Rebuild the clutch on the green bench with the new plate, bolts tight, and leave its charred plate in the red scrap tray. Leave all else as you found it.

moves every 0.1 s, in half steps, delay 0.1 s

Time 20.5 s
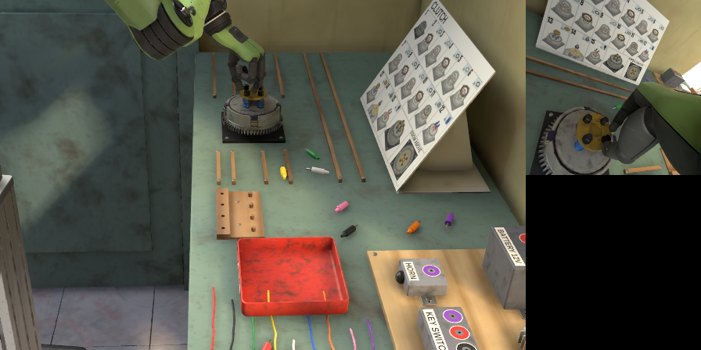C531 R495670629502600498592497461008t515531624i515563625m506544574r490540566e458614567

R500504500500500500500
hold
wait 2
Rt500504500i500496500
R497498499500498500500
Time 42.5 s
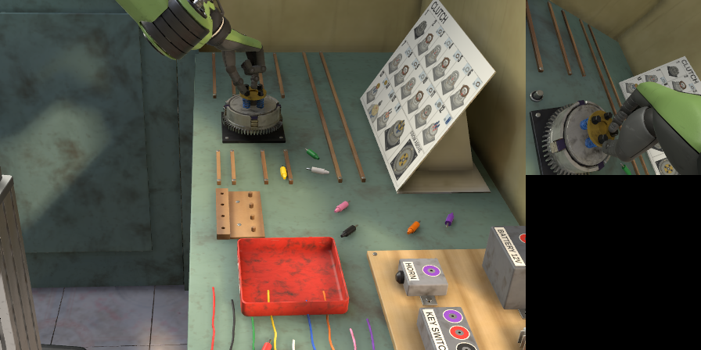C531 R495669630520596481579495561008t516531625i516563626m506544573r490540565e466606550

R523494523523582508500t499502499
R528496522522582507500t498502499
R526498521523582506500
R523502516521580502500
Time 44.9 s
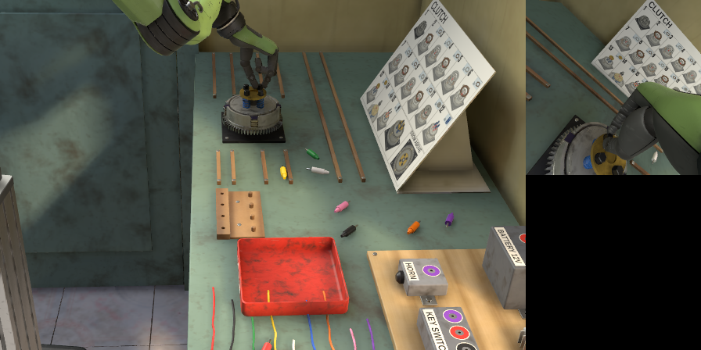C531 R502671638508599486595496529000t516536624i516556625m507544567r490541559e462611565

R494504502470408484500t501515495i503485494m500500497
R496504501473414482500t501513496i503486495m500500497r500501498
R493504500479424480500t501512496i502487495m500501498
R494504499487440485500t501511496i501488495r500501499
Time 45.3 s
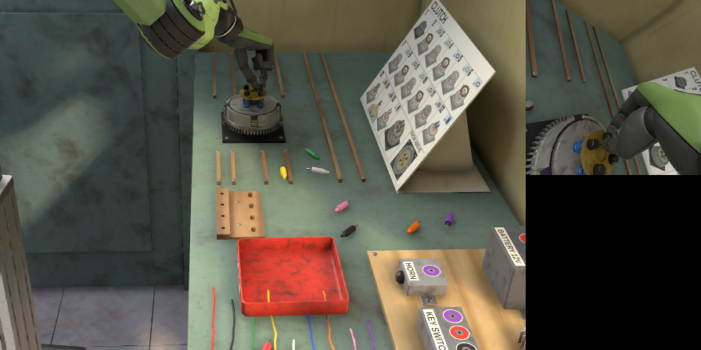C531 R501671638532593479561497579000t515536624i517556625m507544564r490542556e464608557

R496504498492458488500i501488496m500501499
R499504498495480493500t501510497i501489496
R500502500499494498500t501512496i501487495
R500502500i502486495
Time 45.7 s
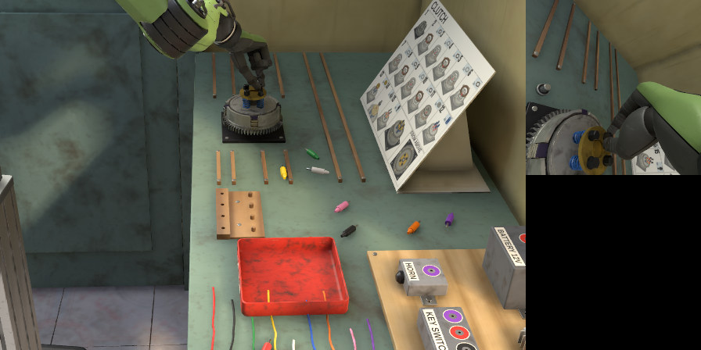C531 R501672638540590483544497590000t515536624i516556625m507545563r490543556e465607554

Ri502487495
Rt501509497i501490496
Rt501503499i501497499
R500502500499498498500t500499500i500499500
R500502500498490497500t500501500i500499500
R499500498498480494500t500501500i500499500
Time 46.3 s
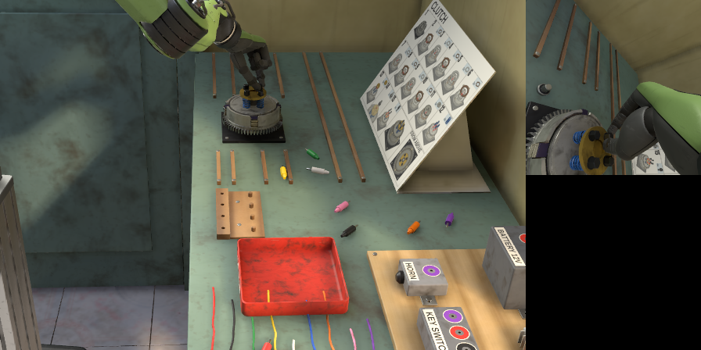C531 R501672638541590483543497590002t515535624i516558626m507545563r490543556e465607553

R498498497498466490500
R498500497498456487500
R498502494500450486500i500498499
R500502493500448486500
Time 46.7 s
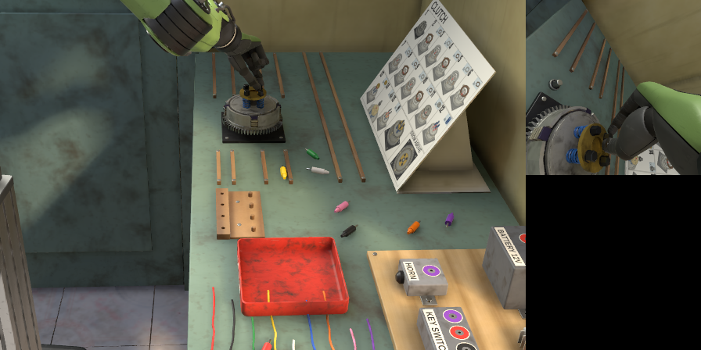C531 R501671638550586494518497598002t516534624i516558626m507545563r490543556e467604549

R503504493503444486500t498502499i501497499
R504504495505442487500i501496499
R503504493508452490500t498502499
R503502493505466494500i500496499
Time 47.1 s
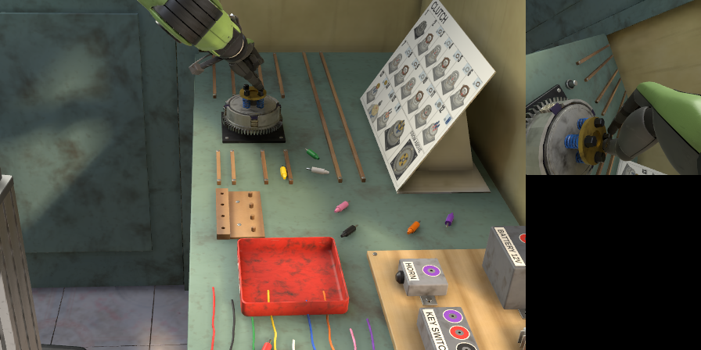C531 R500671638557581517479494598002t515534624i516558626m507545563r490543556e472597544

R503502498503482498500t498503500
Rt500502499i501495498m499499511r500497510
Rt501506498i501491497m499499509r500498508
Rt502507498m500500503r500500503
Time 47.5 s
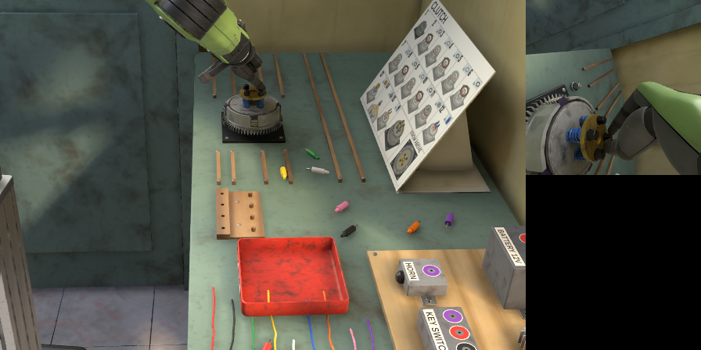C531 R501672637556579525468493594001t514534624i516558625m506544570r490540563e473595542

Rt501504499i501495499m500500498r500501497
R500500500t500501500i500499500r500500498
R500498500498506501500t499499500i500501500r500499500
R501492504496522505500t500497500i500502500
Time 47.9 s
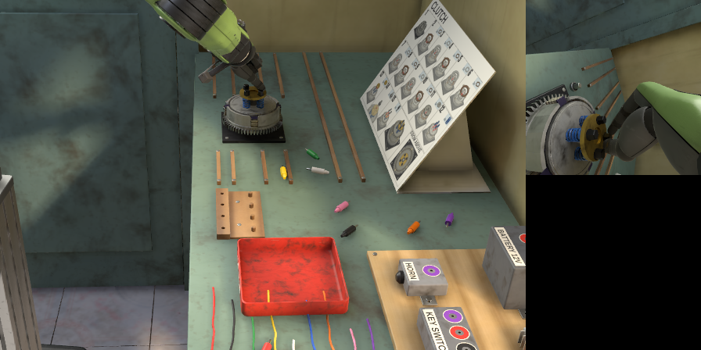C531 R501672637556579524469493595002t515534624i516559626m506544569r490541561e473595542

R502486506494542509500
R500482507494570516500t500499500
R502482506498594521500i499502500m500500502r500500502
R505486504504606527500i499502500m500499503r500500503
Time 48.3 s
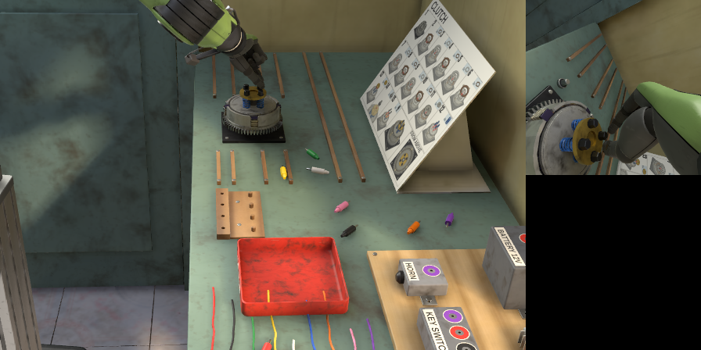C531 R501669637553585501506495600005t514532624i516560626m506544569r490541561e472597545

R508492497512608528500t500500501m500499504r500500504
R509494492521608527500m500500502
R510496486525606522500t501499500m500500502
R510496483526606516500m500501502
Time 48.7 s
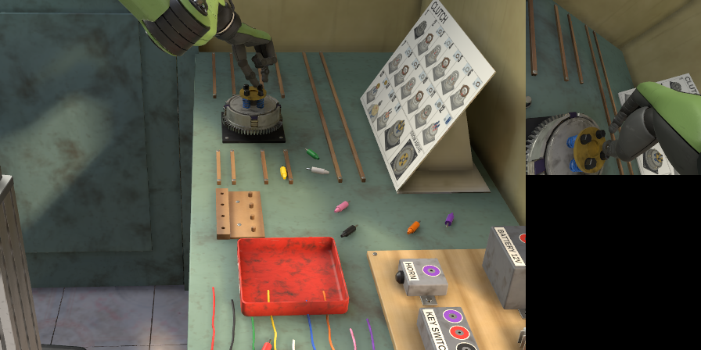C531 R501668635522595479580495559005t514532625i515562626m506543573r490540566e465608558

R509496482525606512500
R508496480525606505500
R505498479524606500500
R504498481527608493500
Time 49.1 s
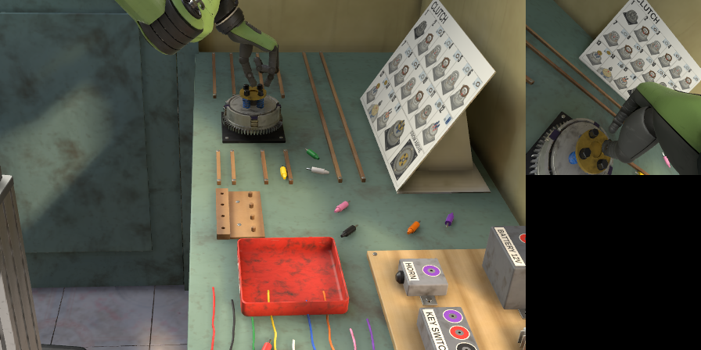C531 R502668632503599488599495487006t515531624i515562626m506544574r490540566e461611568

R500498483528608488500
R497504485530606479500
R495512489529602475500
R494516492523584477500
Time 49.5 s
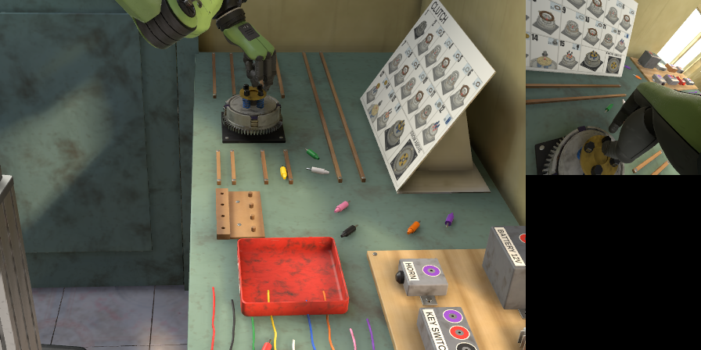C531 R502669630510599503568495427006t515531624i515562626m506544574r490540566e459612576

R496516498516562481500
R499510498509534489500
hold
hold
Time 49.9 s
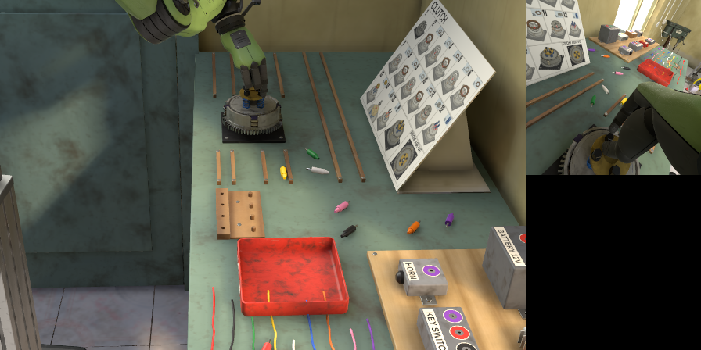C531 R502672630523597507536498407006t515531624i515562626m506544574r490540566e456613583

R500500500500500500500
hold
hold
Rt500503501i501497500
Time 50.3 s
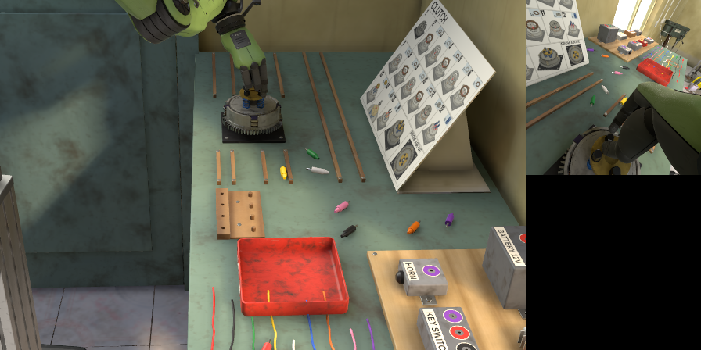C531 R502672630523597507536498407006t515531624i515562626m506544574r490540566e455613583

R497500499500496500500t500504499i501494498
R499498498498488504500t501513496i502486495m500500497r500500498
R502500499493478507500t502521492i504479491r500500497
R504498502489458515500m500500497
